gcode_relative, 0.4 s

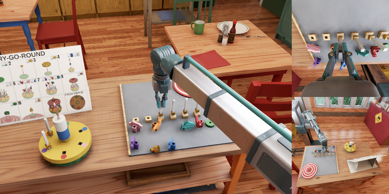R 328 -717 954, 0 0 -100, -100 2 0, 8. Base. Camera 526 73 1649, -13 -77 -63, -98 18 -1

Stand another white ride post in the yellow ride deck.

G91 G1 X21.6 Y8.3 Z56.3 A0.0 B0.0 C0.0 S0.0
